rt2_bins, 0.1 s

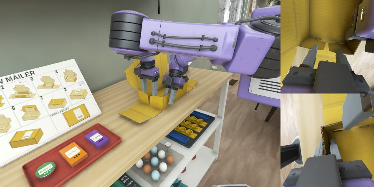R 431 111 33, -3 48 -87, 100 7 1, 20. L 506 159 86, 1 0 -100, -100 -5 -1, 55. Base. Camera -8 668 423, 68 -59 -43, -69 -72 -10

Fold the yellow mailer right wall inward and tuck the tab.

0 130 118 144 125 129 122 200 128 128 128 128 128 128 103 128 128 128
